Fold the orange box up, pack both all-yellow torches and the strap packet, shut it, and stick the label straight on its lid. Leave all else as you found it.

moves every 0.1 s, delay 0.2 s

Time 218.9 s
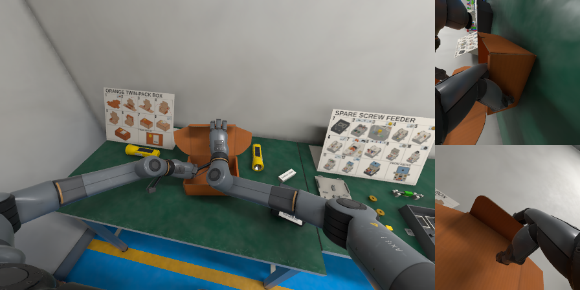C542 R501606386501541591500409541063t517508624i527589624m506588625r484588621e577592290 L468649369500575566401492509004t517463623i525442623m506444624r487446620e391576282 E509543

R500509489i500496501m500496500
R500511489500500500500m500495500r500495500 Lt503479492i499513495r500501500
R500512490501500500500i500495500m500495500e502503497
R500514491501500500500m500494500r500496500
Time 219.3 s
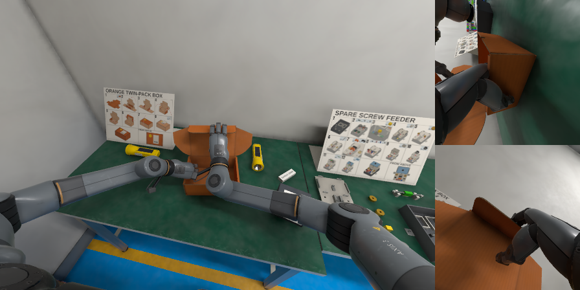C542 R501609381501540592500408540063t516508624i527588625m506588625r484586621e578594289 L468649369500575566401492509004t517463623i525442623m506444624r487445620e391576283 E509543

R500515494502500500500i500495500r500496500
R500516498502500500500m500494500
R500516501501500499500i500495500
R500515503500500500500m500493499r500499500
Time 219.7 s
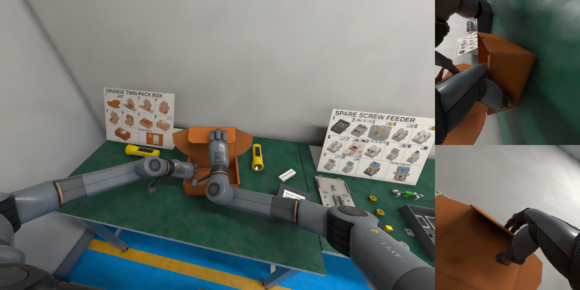C542 R501612379501536593500407536062t516508624i527586625m506588625r484583621e578595288 L468649369500575566401492509004t517463623i524442623m506444624r487446620e391576283 E509543

R500513505500500500500i500496500m500493499r500502500
R501513505501500500500t500499500i500499500m500495499r500504500
R501503499499500500500t500498500m500497499r500504500
R500490489495500500500i500501500
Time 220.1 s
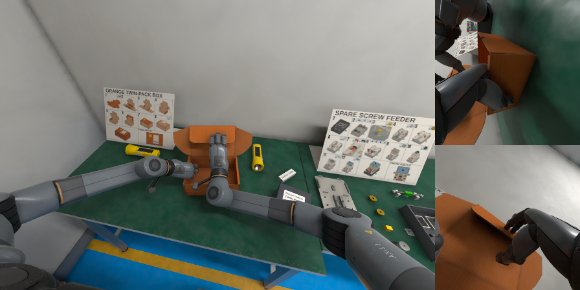C542 R501618380501534594500406534060t516508624i527584625m506585624r484585621e575596287 L468649369500575566401492509004t517464623i524442623m506444624r487446620e391576282 E509543

R500479485492500500500i500501500e517496497 L500502501500500500500
R500474487489500500500i500502500m500499500r500501500e517494498
R500472492487501500500i500502500m500500501e513494500
R500472495485501500500i500502500m500501501e509494501
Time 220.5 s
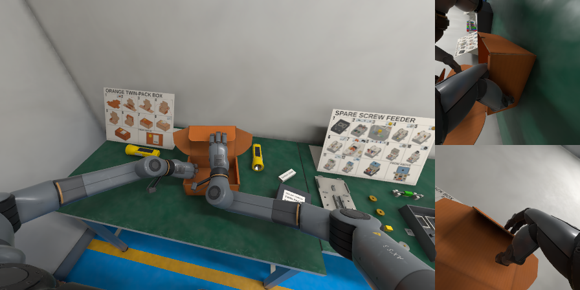C542 R501610375501544590500410544061t516506624i527585625m506583624r484587621e581595286 L468649369500575566401492509004t517464623i524442623m506444624r487446620e391576283 E509543

R500472500485500500500m500502501e506492504
R500472505487500500500m500502500e502490507
R500479505492500500500m500502500
Rm500502500
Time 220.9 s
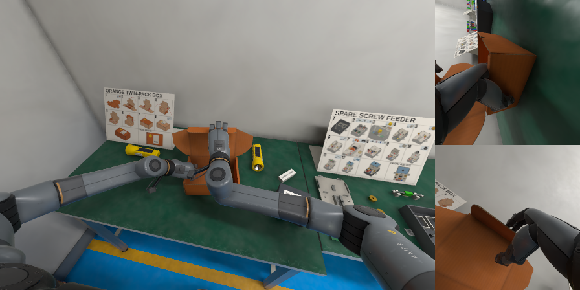C542 R501596374501563577500423563063t516506624i527587625m506586625r484587621e584592288 L468649369500575566401492509004t517464623i524442623m506444624r487446620e391576283 E509543

R500499501499500500500
hold
hold
hold
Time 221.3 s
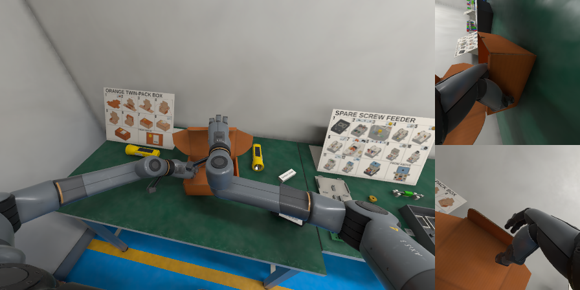C542 R501596374501565576500424565064t516506624i527587625m506587625r484587621e584591289 L468649369500575566401492509004t517464623i524442623m506444624r487446620e391576282 E509543

hold
R500501501
R500501502
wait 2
R521507487493494507500i500499500m500499500r500499500
R541513475486488514500t500502500i500498500r500498500e560499463 Lm500507497r500502499
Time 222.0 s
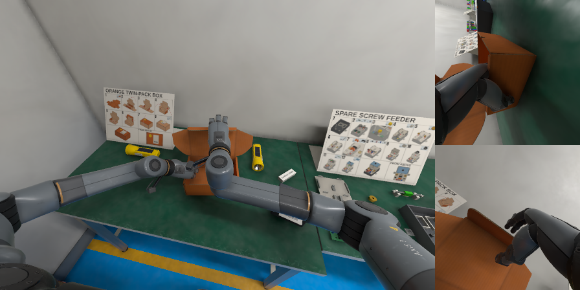C542 R501596375501565576500424565064t516506624i527587625m506587625r484587621e584591289 L468649369500575566401492509004t517464623i524442623m506444624r487446620e391576282 E509543

R551515473484486516500t501510500i500494500m500497500e567489455
R550514480483486516500t500502500i500499500m500499500r500497500e558482454
R547515493481488517500t500504500i500498500m500498500r500499500e547475460
R547516504480491517500t500497500i500502500e537468470
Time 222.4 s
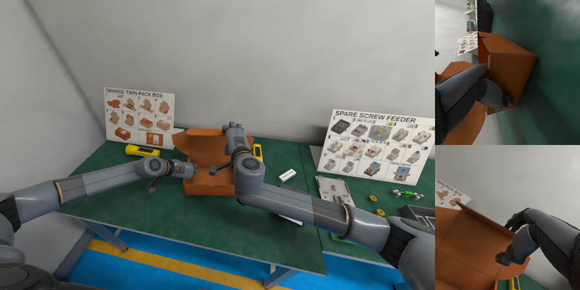C542 R517601365476576561501438578057t517511624i527583625m506586625r484586621e609587271 L468649369500575566401492509004t517464623i524442623m506444624r487446620e391576283 E509543

R548516512480493517500i500501500e529461482
R547514516480493516500e521456493
R539510515483494513500e513457501
R530508512487496511500t500499500e506458508
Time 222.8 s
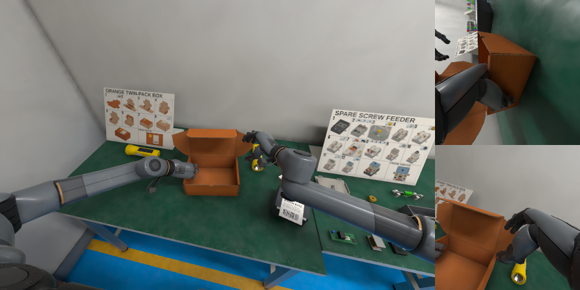C542 R539608367447580528501468595059t517509624i527585625m506585625r484585621e623571263 L468649369500575566401492509004t517464623i524442623m506444624r487446620e391576282 E509543

R525509510488496509500e501453514
R522512513488497508500e494451522
R513520521489499508500e481458536
R504527527490501507500e470470545
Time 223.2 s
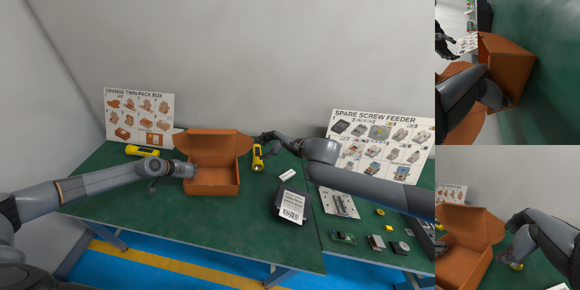C542 R551612371433574510499486599059t517509624i527585625m506585625r484585621e623551269 L468649369500575566401492509004t517464623i524442623m506444624r487446620e391576283 E509543

R497527527491500505500e467485542
R488522521493500504500e470498534
R480516513496500502500
R472508506498500501500
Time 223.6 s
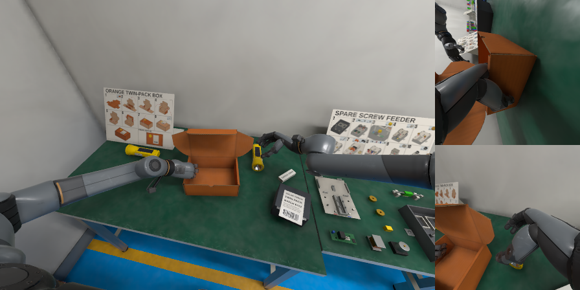C542 R549622382426568500499499600059t517509624i527585625m506585625r484585621e610543286 L468649369500575566401492509004t517464623i524442623m506444624r487446620e391576282 E509543

R475503502
R486501500
hold
hold
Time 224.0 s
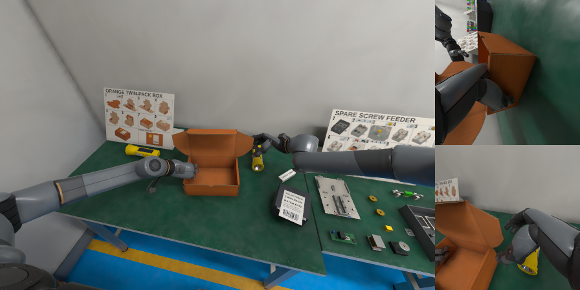C542 R540624383426567499499501600059t517509624i527585625m506585625r484585621e606547290 L468650369500575566401492509004t517464623i524442623m506444624r487446620e391576282 E509543

hold
R501498490501500500500
R502495479502499500500
R501494474503498500500
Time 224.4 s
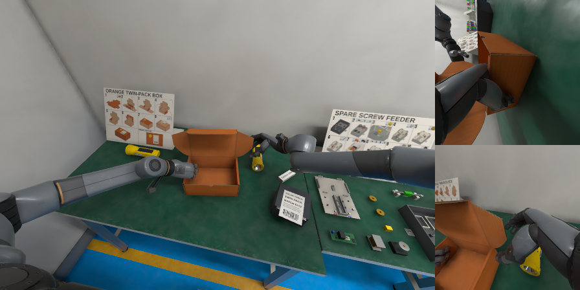C542 R540624381426567500499500600059t517509624i527585625m506585625r484585621e609548287 L468650369501575566401493509004t517464623i524442623m506444624r487446620e391576282 E509543

R497495474504497500500
R492496476504496501500
R487496478504496501500
R482497482504497501500i500499500
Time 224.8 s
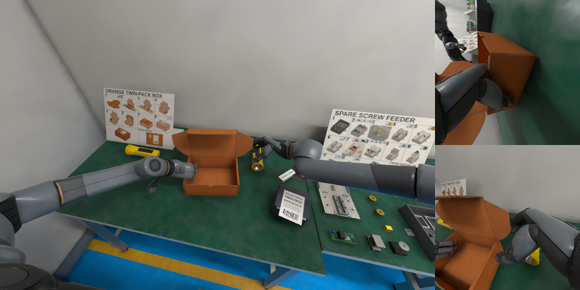C542 R539622370426567500496495600060t517509624i527586625m506585625r484585621e618555277 L468650369500575566401492509004t517464623i524443623m506444624r487446620e391576282 E509543

R479497486504499501500
R476497491502501501500
R474497495500504502500i500498500 Lt505477491i499511495
R472497500498509504500
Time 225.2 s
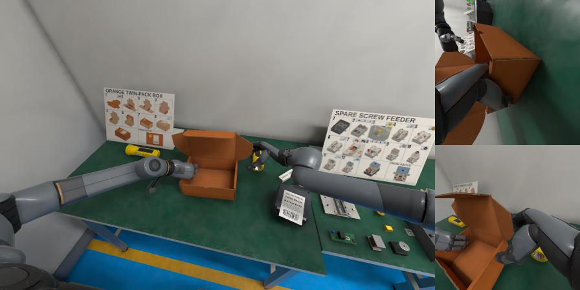C542 R532621364426567502494490599060t517509624i527586625m506585625r484585621e620569269 L468650369501575566401492510004t517464623i524444623m506444624r487445620e391576282 E509543

R472497504497514505500
R474498507495517505500
R476498510493518505500i500497501
R477500513492518506500i500499500
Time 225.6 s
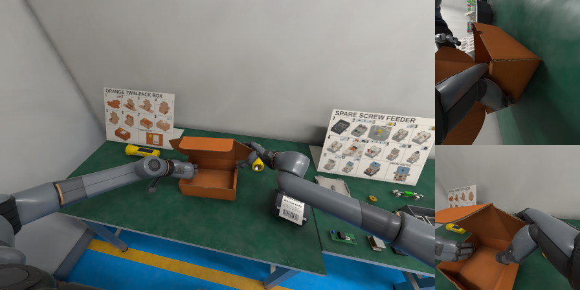C542 R521619365424563512510493599060t517509624i527585625m506585625r484585621e611591266 L468650369501575566401493510004t517464623i524444623m506444624r487445620e391577282 E509543

R477501516492518507500i500501500
R478503518491517507500
R480504520489515507500e466512518
R482506523488513508500r500498500e471504521
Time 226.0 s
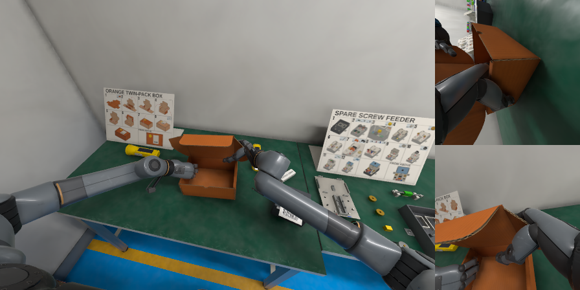C542 R512619373423558527539509591059t517509624i527584625m506585625r484587621e596603269 L468650369501575567401492509004t517465624i524444623m506445624r487446620e391577282 E509543

R485507523488510509500r500496500
R488506514491505506500r500495500
R491505503497500502500r501493500
R496504490504494497500
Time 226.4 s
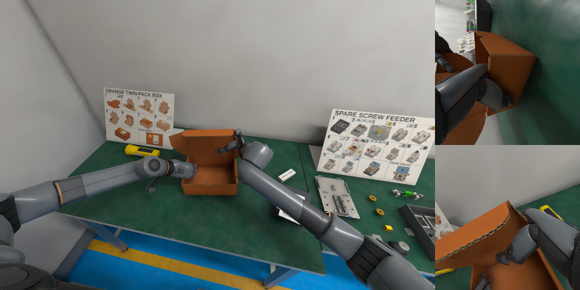C542 R509619381422554532551525582060t517509624i527586625m506585625r484589621e587603275 L467649369500575567401492509004t518465624i524444623m506445623r487447620e391576282 E509543

R501502479510489492500t500500499i500498500r501492500
R507501476512486491500r501492500
R511501477511484492500r501492500
R515501480509483493500
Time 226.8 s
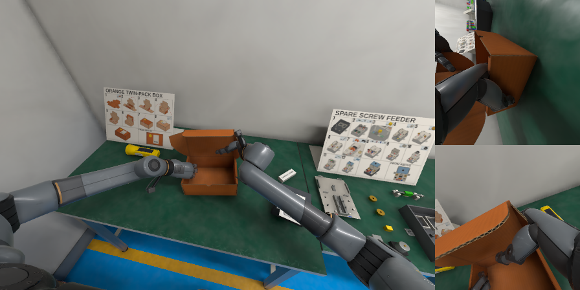C542 R510619375423557530544513589060t517509623i527585625m506585625r484587621e594603270 L468649369500575566401492509004t517465624i524444623m506445623r487447620e391576282 E509543

R518501482507482493500
R520502485506481494500e539462496
R522501489506481495500t500500501i500501500r500498499 L499501501i499510496m500506497
R525503492505482495500r500499499
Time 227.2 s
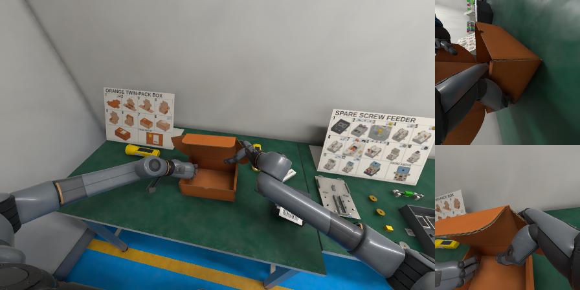C542 R519619366423562516517495599059t517509623i527584625m506585625r484582621e609593265 L468649369501575566401492510004t517465623i524444623m506444624r487444620e391576282 E509543

R526504496504484496500r500502500
R527504501502489497500i500499500r500504500
R527503504499494498500i500498500r500504500
R517502503i500498500r500503500
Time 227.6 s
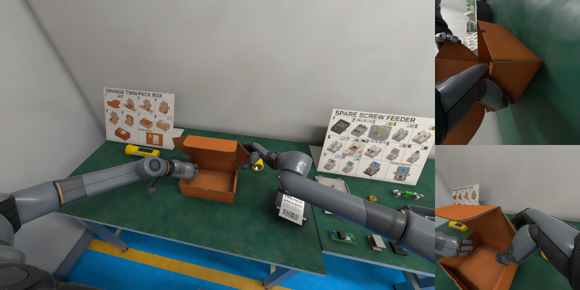C542 R528620363425566504495489599061t517508624i527587625m506585625r484582621e620572268 L468649369501575566401492510004t517464623i524444623m506444624r487444621e391576282 E509543

Ri500499500
hold
R499500500
R503500501500501500500t500502500i500497500m500497500r500497500
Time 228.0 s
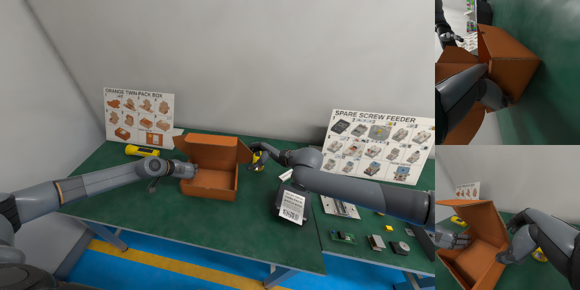C542 R534621364425567501492490599060t517508624i527585625m506585625r484585621e621564271 L468649369501575566401492510004t517464623i524444623m506444624r487444620e391576282 E509543

R518498502499509504500t500504500i500495500m500495500r500495500 L499503501
R533497505498516508500 L499504500
R528497517497514511500t500500499i500499500m500499500 L500506500
R511498530497508511500t500506499i500497500m500498499 L500507500
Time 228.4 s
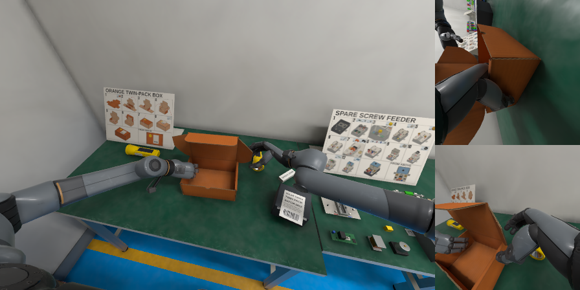C542 R542620365422562509504491600053t517511624i527581625m506581625r484581621e623571263 L468649369501574567401492510004t517464623i524444623m506444624r487445620e391576282 E509543

R492502531498503507500t500501500i500499500m500500499 L500509500
R482507521499501503500t500505500i500497500m500498500 L499510500t506477491i499509496r500504498
R480506504t500499500i500501500m500501500 L499510500t504476490i499508497r500502499
R483503490i500501500m500500501
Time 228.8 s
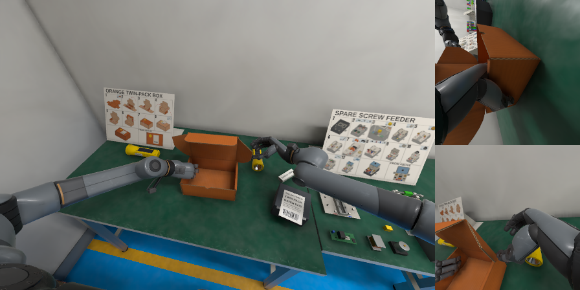C542 R541620376416553513512495599048t517514623i526579625m506580624r484580621e618574270 L468650369501574567401493509004t516464623i524444623m506444623r487445620e391577282 E509543

R482501487t500499500i500501500
R478501492499501500500t500498500
R474501497498500500500
R476501501497500501500m500500499
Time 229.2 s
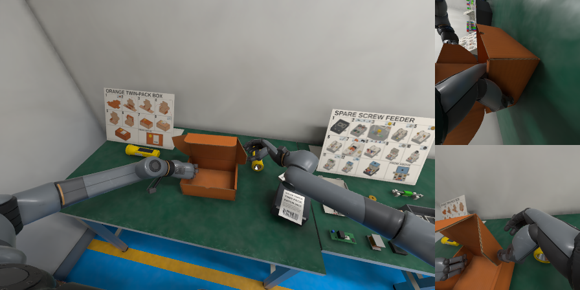C542 R531621372417554513513496599048t517515623i527579625m506580625r484580621e615585266 L468650370500574567401492509004t515464623i524444623m506444623r487444620e391577283 E509543

R485501502t500498501
R494501502
hold
hold
